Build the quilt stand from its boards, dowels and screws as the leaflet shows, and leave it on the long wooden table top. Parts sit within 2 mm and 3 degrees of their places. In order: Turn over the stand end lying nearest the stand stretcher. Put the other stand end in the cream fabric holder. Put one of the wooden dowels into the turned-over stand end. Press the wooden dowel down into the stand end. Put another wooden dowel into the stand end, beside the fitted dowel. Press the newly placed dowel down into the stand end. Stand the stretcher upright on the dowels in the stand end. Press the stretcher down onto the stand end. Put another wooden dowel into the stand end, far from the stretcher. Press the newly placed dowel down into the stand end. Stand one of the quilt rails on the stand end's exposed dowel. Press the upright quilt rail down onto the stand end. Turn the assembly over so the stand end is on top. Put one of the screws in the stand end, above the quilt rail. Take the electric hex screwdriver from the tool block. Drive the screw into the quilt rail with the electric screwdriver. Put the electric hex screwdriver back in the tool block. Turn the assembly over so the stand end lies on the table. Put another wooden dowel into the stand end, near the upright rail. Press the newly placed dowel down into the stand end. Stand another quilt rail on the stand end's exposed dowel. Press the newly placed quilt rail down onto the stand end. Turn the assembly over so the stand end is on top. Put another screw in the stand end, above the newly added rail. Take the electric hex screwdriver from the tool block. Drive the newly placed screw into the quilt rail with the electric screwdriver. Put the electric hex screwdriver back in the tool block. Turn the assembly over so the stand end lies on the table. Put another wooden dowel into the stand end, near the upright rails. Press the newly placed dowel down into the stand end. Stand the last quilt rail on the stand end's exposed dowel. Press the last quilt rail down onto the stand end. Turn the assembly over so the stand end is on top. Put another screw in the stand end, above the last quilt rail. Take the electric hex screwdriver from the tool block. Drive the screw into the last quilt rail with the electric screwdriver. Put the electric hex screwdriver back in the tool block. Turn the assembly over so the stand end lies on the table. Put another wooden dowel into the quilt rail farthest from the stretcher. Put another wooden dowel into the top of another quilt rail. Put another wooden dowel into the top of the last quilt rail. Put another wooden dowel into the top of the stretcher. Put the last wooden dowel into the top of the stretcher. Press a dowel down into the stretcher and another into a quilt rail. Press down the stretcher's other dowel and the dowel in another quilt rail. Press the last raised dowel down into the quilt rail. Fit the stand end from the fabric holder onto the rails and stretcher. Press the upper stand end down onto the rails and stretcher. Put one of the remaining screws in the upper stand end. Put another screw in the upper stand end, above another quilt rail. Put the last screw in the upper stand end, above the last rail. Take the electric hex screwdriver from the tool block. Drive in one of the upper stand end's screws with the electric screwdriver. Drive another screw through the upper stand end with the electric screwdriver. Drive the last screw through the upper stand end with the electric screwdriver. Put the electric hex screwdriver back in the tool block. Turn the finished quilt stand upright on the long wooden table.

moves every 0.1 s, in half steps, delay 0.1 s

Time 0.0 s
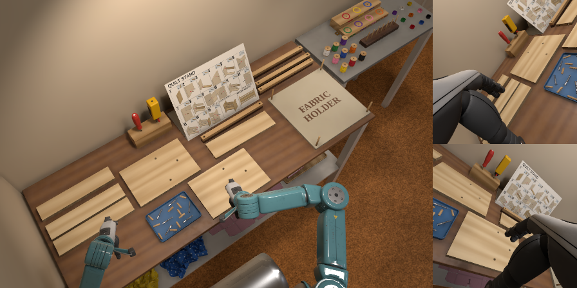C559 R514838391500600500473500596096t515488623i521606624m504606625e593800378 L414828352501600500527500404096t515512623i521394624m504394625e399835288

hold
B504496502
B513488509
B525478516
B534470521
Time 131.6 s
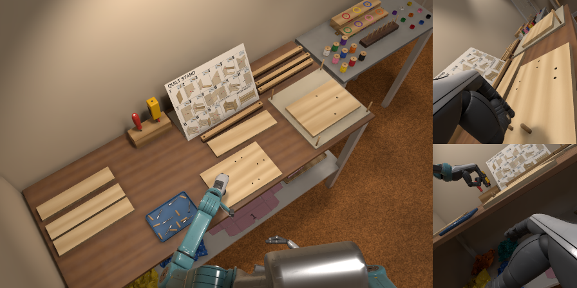C559 R556907361406526476475500597096t515488623i521604625m504607625e628836320 L505875424513594530478533408000t521456580i517453624m506456574e464837321

L500532500
L502522498
hold
L500502500
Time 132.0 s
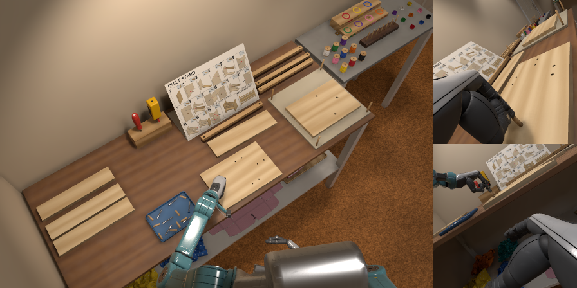C559 R556906361406526476475500597096t515488623i521604625m504607625e628836320 L505880424516594530480533408000t521456580i517453624m506456574e465837320

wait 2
L498508500
L498514502
L498518502i500498500
L498522500
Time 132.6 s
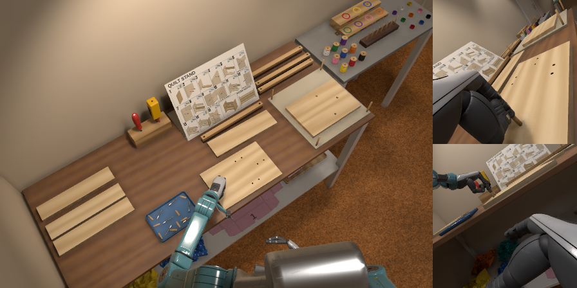C559 R556906361406526476475500597096t515488623i521604625m504607625e628836320 L505881424517594531480533408000t521456580i517454624m506456574e465837321

L498526498
L498528498
L498530496
L498532496
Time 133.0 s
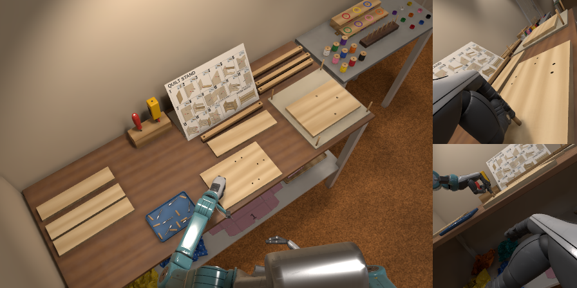C559 R556906361406526476475500597096t515488623i521604625m504607625e628836320 L505882424517593531480534408000t521456580i518455624m506456574e465837321

L498532496
hold
hold
L496536496i499495502
L497540494
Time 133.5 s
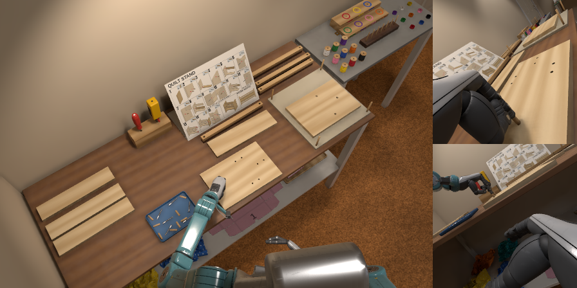C559 R556906361406526476475500597096t515488623i521604625m504607625e628836320 L505883424517593532480535408000t521456580i518455623m506456574e465837321

L497540494
Li498493502
Li498493502
hold
Li498492502
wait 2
L497546494
L495550492i498491502
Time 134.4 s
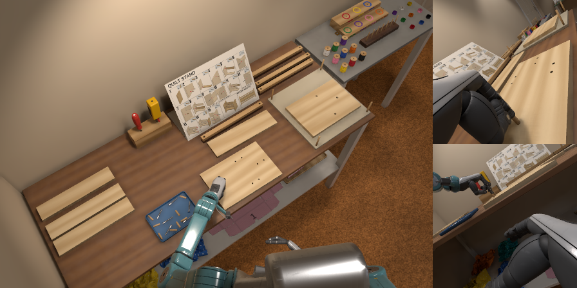C559 R556906360406526476475500597096t515488623i521604625m504607625e628836320 L505883424517593532480535409000t521456580i518454624m506456574e465837321

hold
hold
L497550494i498490502
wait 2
L495556494i498489503
L495560492
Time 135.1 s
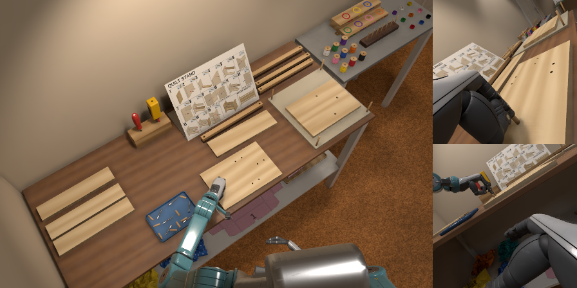C559 R556906360406526476475500597096t515488623i521604625m504607625e628836320 L505883424518593533480536409000t521456580i517453624m506456574e465837321

hold
Li500502499
Li500501499
Li500503499
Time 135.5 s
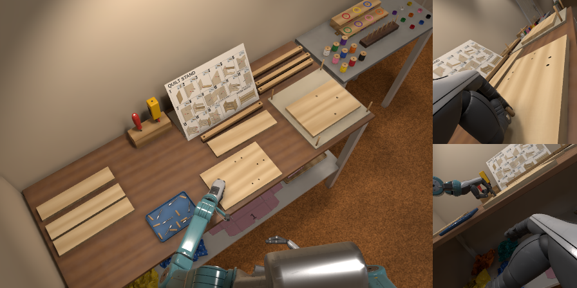C559 R556906361406526476475500597096t515488623i521604625m504607625e628836320 L504887423517593532480535409000t521456580i516442627m506456574e466838320

Li500505499
Li500506499
Li500506498
L500520496496500502500i501508498
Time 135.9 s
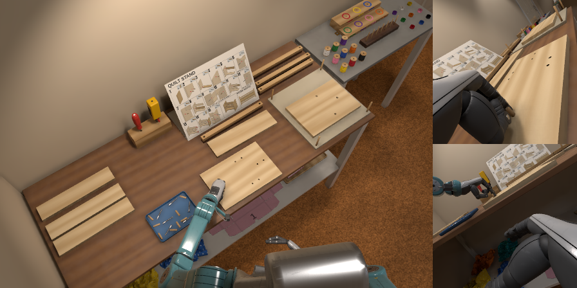C559 R556906361406526476475500597096t515488623i521604625m504607625e628836320 L504887424517593532480535409000t521456580i516443627m506456574e466838320

L500506498498500500500
L500482498500500500500i501510497
L500450500
L500440500i501507498
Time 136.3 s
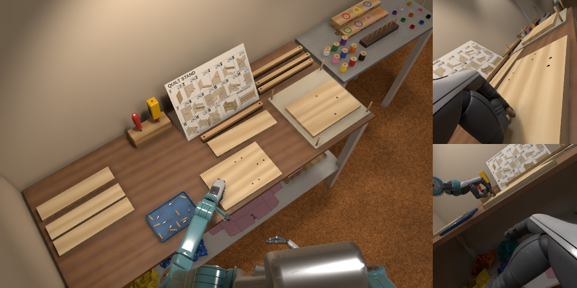C559 R556907361406526476475500597096t515488623i521604625m504607625e628836320 L504884424517593533480536409000t521456580i517449626m506456574e465838319

L500466498
Li500501500
Li500499500
hold
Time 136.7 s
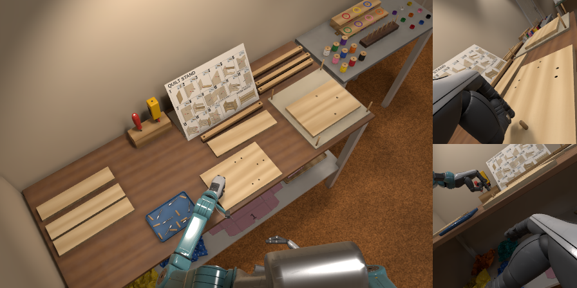C559 R556906361406526476475500597096t515488623i521604625m504607625e628836320 L504878424517593533480536409000t521456580i517453624m506456574e464837319

R500498500 L500498498
R508484499 L499484492
R518466498 L495464484i500498501
R530446497 L496442474
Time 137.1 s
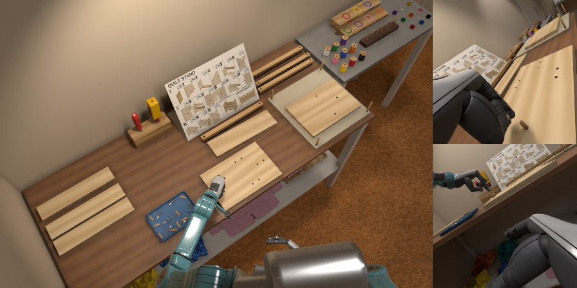C559 R557904361406526476475500597096t515488623i521604625m504607625e635834321 L504876423517593533480536409000t521456580i518454624m506456574e463837318

R537428493 L495428465
R543416494 L493414459
R543410492 L492410457
R543406492 L493420461
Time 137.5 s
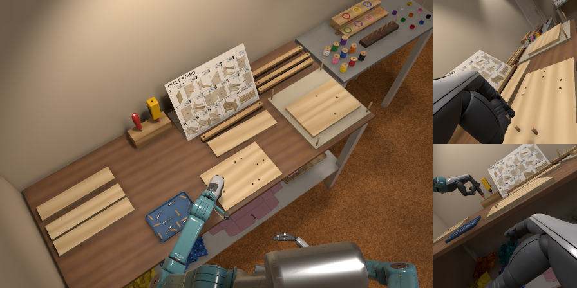C559 R565889360407527477476500597096t515488623i521604625m504607625e656824320 L502860415517593533480536409000t521456580i518452624m506456574e456834313

R545406492 L495434469
R545406492 L498454478
R543408492 L499472486
R543408492 L499486494
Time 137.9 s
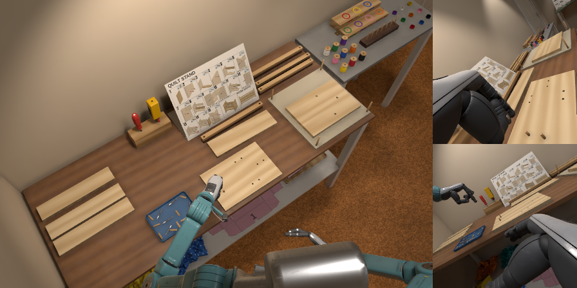C559 R574869358406527477476500597096t515488623i521604625m504607625e672811316 L502847409517593533480536409000t521456580i518452625m506456574e452831311

R543410492
R539420493
R531436495
R522456496
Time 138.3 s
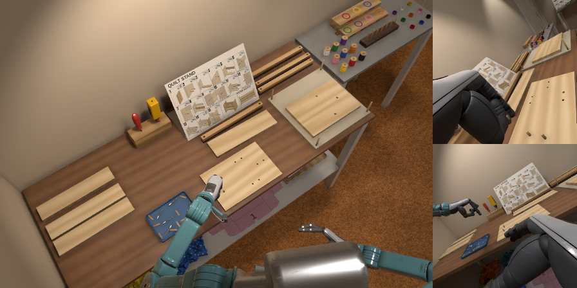C559 R583852356406526477476500597096t515488623i521604625m504607625e681798311 L501846409517593533480536409000t521456580i518452625m506456574e452831311

R514472497
R506486499
hold
hold
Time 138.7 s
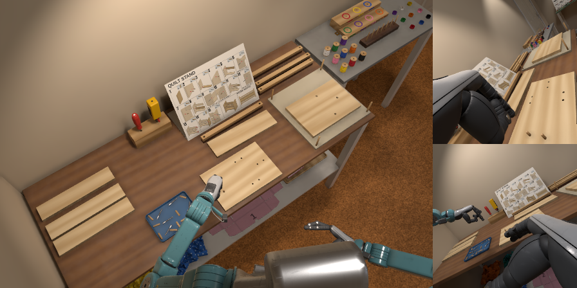C559 R585846356406526476475500597096t515488623i521604625m504607625e683795310 L501846409517593533480536409000t521456580i518452625m506456574e452831311

R500500500
hold
B502499500
B510496500
B521492500
B532489500
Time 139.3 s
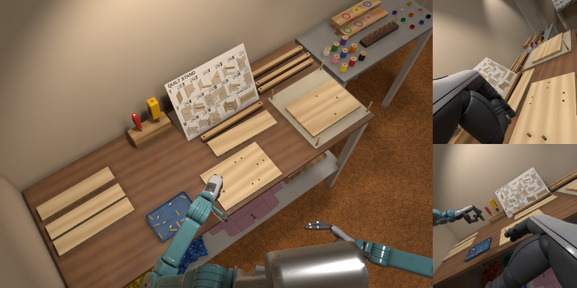C559 R587846358406526476475500597096t515488623i521604625m504607625e685794314 L503846410517593533480536409000t521456580i518452625m506456574e455831315

L504502504498500500500 B541485500
B548482500
B554480501
B559479501
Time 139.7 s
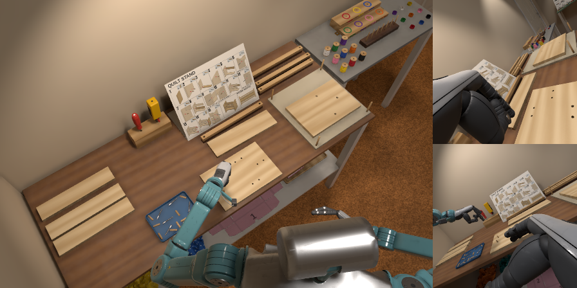C559 R597846375406526476475500597096t515488623i521604625m504607625e696794333 L513846428517593532480535409000t521456580i518452625m506456574e465831334

B561477500
B561477500
B559478500
B555480501
